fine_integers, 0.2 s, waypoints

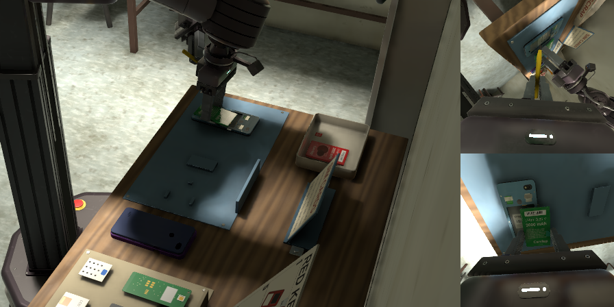R 320 -66 826, -10 -3 -99, -43 -90 7, 54. L 281 62 881, 1 -92 -38, 65 -29 71, 8. Base. Camera 292 -1293 1741, 5 76 -65, 100 -3 4
31968,-6584,82644,30095,-6827,-1378,5428,28144,6175,88123,18676,6939,-4438,829,0,0,0

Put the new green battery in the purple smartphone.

32367,-4413,82292,30159,-6422,-1568,5165,28134,6158,88135,18690,6941,-4431,0,2,-8,-1
